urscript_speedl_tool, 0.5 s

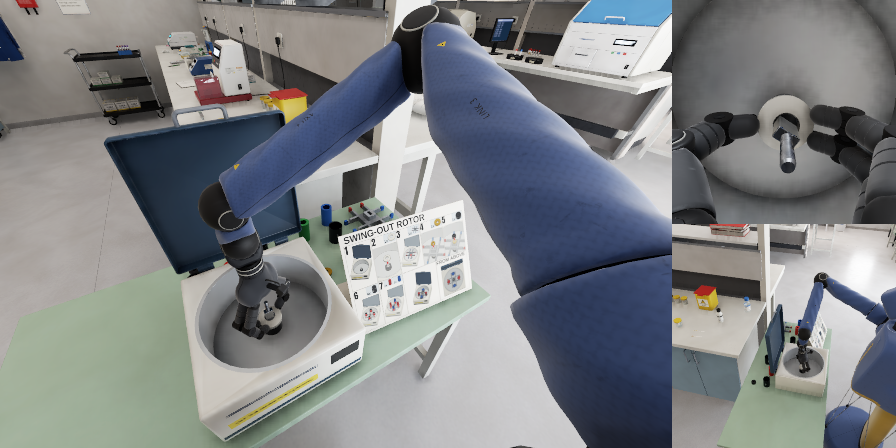R -173 640 378, 9 99 -6, -49 -1 -87, 49, tips 0 -36 160, 15 35 162, -15 36 162. Base. Head -11 40. Camera 738, 0 65 76, 100 0 0

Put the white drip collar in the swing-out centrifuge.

speedl(in_tool([-0.002, -0.001, 0.021, 0.00, 0.00, 0.00]), a=5)
rq_move(197)
set_thumb([0.000, 0.000, 0.000])
set_index([0.000, 0.000, 0.000])
set_middle([0.000, 0.000, 0.000])
set_base([0.000, 0.000, 0.000])
set_head([0.00, 0.00])
